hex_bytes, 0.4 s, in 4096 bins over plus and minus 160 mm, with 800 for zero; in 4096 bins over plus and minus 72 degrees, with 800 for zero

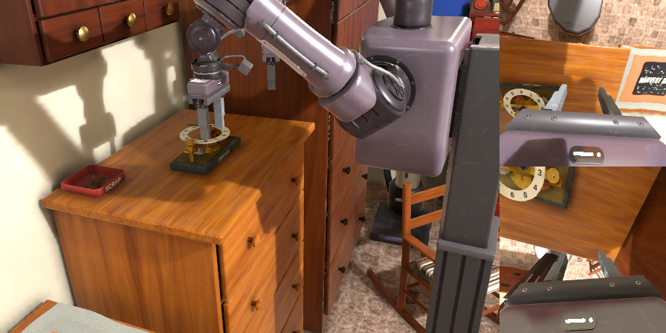R 46 401 1396, 0 100 0, 3 0 100, 59. L -102 400 1042, 0 100 0, -39 0 -92, 60. Base. Camera 574, -2 43 90, 100 4 0

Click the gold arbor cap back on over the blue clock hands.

7FB80180480080080075A7F7805804800800800742800800800
